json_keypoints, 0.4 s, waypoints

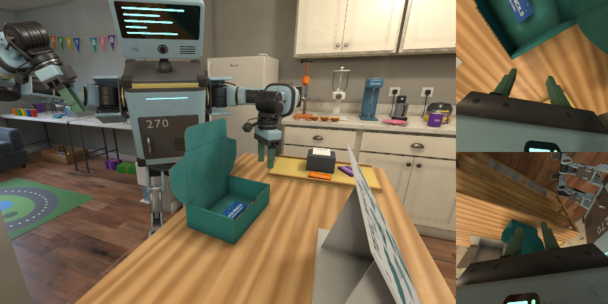R 418 -256 1190, -1 41 -91, -100 -6 -1, 36. L 474 316 989, -2 -1 -100, -100 -6 2, 61. Base. Camera 1202 -8 1274, -92 24 -30, 25 97 -1
{"right": {"points": [419.0, -304.6, 1299.9, 445.4, -254.1, 1190.6, 389.6, -257.2, 1190.0]}, "left": {"points": [476.2, 316.6, 1108.7, 434.0, 313.1, 989.4, 514.8, 317.9, 988.1]}, "base": [0.0, 0.0, 0.000]}

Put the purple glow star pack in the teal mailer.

{"right": {"points": [418.3, -304.2, 1300.3, 444.7, -253.7, 1191.0, 388.9, -256.9, 1190.4]}, "left": {"points": [457.7, 401.2, 1109.1, 417.9, 386.6, 989.7, 494.5, 413.0, 988.4]}, "base": [-0.2, 0.2, 0.000]}
